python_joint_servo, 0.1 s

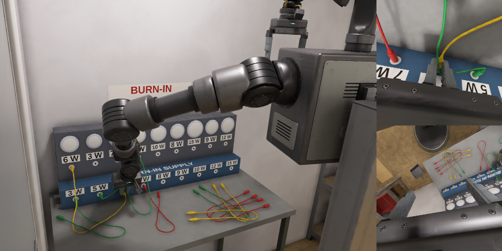R joints 154 -2 -98 103 -56 58 -150, 313 49 634, 0 0 -100, 0 100 0, 110. L joints 42 67 -85 79 -18 -19 103, 496 587 49, 48 12 -87, -23 97 1, 12. Torso joints 924. Base. Camera -601 601 712, 92 -23 -32, -23 -97 5
right.servo_j([2.681, -0.039, -1.704, 1.798, -0.979, 1.017, -2.622])
right.gripper.move(0.110)
left.servo_j([0.727, 1.162, -1.484, 1.370, -0.312, -0.329, 1.802])
left.gripper.move(0.012)
torso.move(0.924)
base.move(0.000, 0.000, 0.000)

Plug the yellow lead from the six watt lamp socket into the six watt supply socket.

right.servo_j([2.678, -0.044, -1.713, 1.788, -0.979, 1.019, -2.632])
left.servo_j([0.737, 1.132, -1.475, 1.313, -0.305, -0.307, 1.785])
left.gripper.move(0.000)
base.move(0.000, 0.000, 0.001)
